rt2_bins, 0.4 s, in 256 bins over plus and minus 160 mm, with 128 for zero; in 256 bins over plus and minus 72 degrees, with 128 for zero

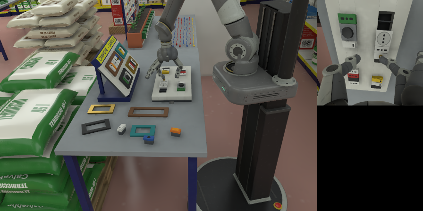R 327 -312 76, -5 1 -100, 97 -25 -5, 54, tips 0 -40 176, 30 125 157, 0 37 177, -30 124 157. Base. Camera 567 1040 773, -10 -83 -55, -98 16 -7

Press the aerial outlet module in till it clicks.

0 128 129 137 128 128 128 162 128 128 128 128 128 128 128 128 128 128 128 128 128 128 128
